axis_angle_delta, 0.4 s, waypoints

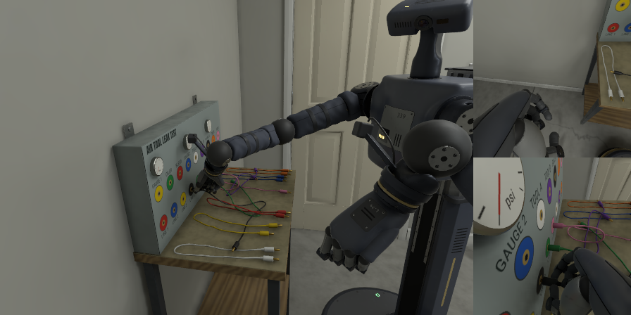R 706 -144 927, 61 -10 -79, -47 -85 -25, 0, tips 14 38 104, 18 60 109, 6 44 67, -10 40 59, -21 40 53. L 449 362 1041, -22 -39 -89, -94 -17 31, 11, tips 17 -28 106, 18 -65 108, 7 -43 75, -10 -40 66, -22 -39 60. Base. Camera 683 734 1369, -13 -93 -35, -99 15 -5

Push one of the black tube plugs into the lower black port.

right position: 1.4 -0.4 0.2; rotation: 0.50 -0.81 -0.31 0.7; thumb: 0.8 2.4 -1.7; index: 0.7 -2.8 -2.2; middle: 0.0 0.1 -0.4; ring: -0.1 0.2 -0.3; little: 0.0 0.1 -0.2
left position: 0.2 -0.1 -0.1; rotation: 0.13 0.99 0.00 0.2; gripper: 1.1; thumb: 0.0 0.1 0.0; index: 0.0 -0.1 0.0; ring: 0.0 0.0 0.1; little: 0.0 0.0 0.0
base: 0.0 0.0 0.0
